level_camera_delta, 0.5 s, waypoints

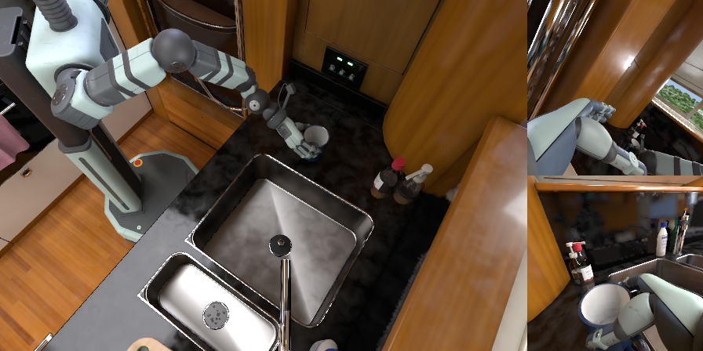R 153 831 550, 81 57 15, 17 1 -99, 71, tips 12 -5 104, 17 78 105, 4 78 105, -11 76 102. L -153 574 892, 35 9 -93, -93 -5 -35, 81, tips 13 10 103, 18 -89 104, 3 -89 105, -11 -90 102. Camera 1856, 0 89 46, 100 -1 0

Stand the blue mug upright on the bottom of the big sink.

R510503377499512500485t502523502i500485501m500493500r501495500 L499500499500500500500
